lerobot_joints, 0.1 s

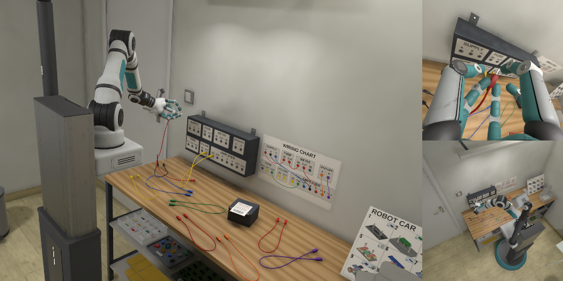R joints -45 39 101 93 -56 62, 651 296 1153, 82 -35 -46, -51 -82 -28, 40, tips 0 -36 147, 35 -11 146, 22 30 147, 1 11 145, -6 -10 145. Torso joints 837. Base. Camera -544 -1134 1688, 68 65 -34, 71 -70 9
{"j1.pos": -44.8, "j2.pos": 38.8, "j3.pos": 101.1, "j4.pos": 92.8, "j5.pos": -55.6, "j6.pos": 62.2, "grip.pos": 25, "thumb_x.pos": 0.0, "thumb_y.pos": -36.3, "thumb_z.pos": 146.5, "index_x.pos": 35.2, "index_y.pos": -11.0, "index_z.pos": 146.4, "middle_x.pos": 21.5, "middle_y.pos": 29.6, "middle_z.pos": 146.7, "ring_x.pos": 0.7, "ring_y.pos": 11.3, "ring_z.pos": 145.0, "little_x.pos": -6.5, "little_y.pos": -10.3, "little_z.pos": 145.4, "t1.pos": 837.2, "forward.pos": 0.0, "left.pos": 0.0, "turn_left.pos": 0.0}

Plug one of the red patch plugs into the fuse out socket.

{"j1.pos": -45.6, "j2.pos": 32.7, "j3.pos": 104.2, "j4.pos": 91.2, "j5.pos": -56.1, "j6.pos": 59.2, "grip.pos": 16, "thumb_x.pos": 0.0, "thumb_y.pos": -36.5, "thumb_z.pos": 146.5, "index_x.pos": 35.3, "index_y.pos": -10.9, "index_z.pos": 146.4, "middle_x.pos": 21.5, "middle_y.pos": 29.7, "middle_z.pos": 146.6, "ring_x.pos": -1.9, "ring_y.pos": -0.9, "ring_z.pos": 140.5, "little_x.pos": -1.9, "little_y.pos": 1.4, "little_z.pos": 141.2, "t1.pos": 837.2, "forward.pos": 0.0, "left.pos": -0.1, "turn_left.pos": 0.0}
